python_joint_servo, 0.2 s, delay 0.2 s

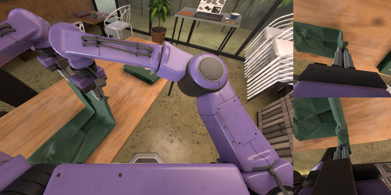R joints 116 -17 93 64 -23 -116 64, 368 198 259, -7 4 -100, 84 -53 -8, 6. L joints 139 62 56 95 -23 -129 -48, 478 372 260, -6 4 -100, 84 -53 -7, 8. Torso joints 686. Base. Head 0 54. Camera 124 0 592, 58 0 -81, 0 -100 0
right.servo_j([2.019, -0.290, 1.618, 1.117, -0.402, -2.024, 1.117])
right.gripper.move(0.006)
left.servo_j([2.423, 1.088, 0.971, 1.656, -0.394, -2.249, -0.846])
left.gripper.move(0.008)
torso.move(0.686)
base.move(0.000, 0.000, 0.000)
head.move(-0.001, 0.949)

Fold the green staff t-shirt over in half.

right.servo_j([2.018, -0.261, 1.609, 1.139, -0.404, -2.016, 1.121])
left.servo_j([2.393, 1.047, 0.990, 1.630, -0.407, -2.215, -0.879])
left.gripper.move(0.005)
base.move(-0.002, 0.000, 0.032)
